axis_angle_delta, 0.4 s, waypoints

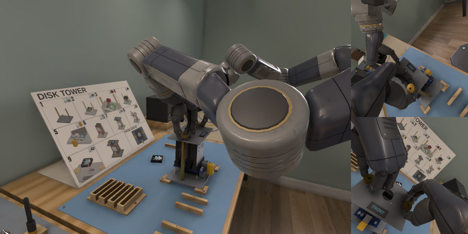R 544 -62 161, 0 1 -100, 100 4 0, 16, tips 15 30 124, 24 61 125, 6 61 125, -10 41 57, -22 42 51. L 544 54 160, 0 0 -100, 31 95 0, 16, tips 16 -30 124, 24 -62 125, 6 -62 125, -10 -41 57, -22 -41 51. Base. Camera 339 552 362, 41 -87 -27, -90 -43 2

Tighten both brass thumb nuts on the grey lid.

right position: 0.0 0.0 0.0; rotation: -0.03 0.02 -1.00 17.7; gripper: 2.0; thumb: 0.0 -0.3 0.0; index: 0.0 0.3 0.0; middle: 0.0 0.3 0.0; ring: 0.1 -0.1 0.1; little: 0.1 -0.1 0.1
left position: 0.0 -0.1 0.0; rotation: 0.00 0.01 -1.00 18.8; gripper: 2.1; thumb: 0.0 0.3 0.0; index: 0.0 -0.2 0.0; middle: 0.0 -0.3 0.0; ring: 0.1 0.1 0.1; little: 0.0 0.0 0.0
base: 0.0 0.0 0.0
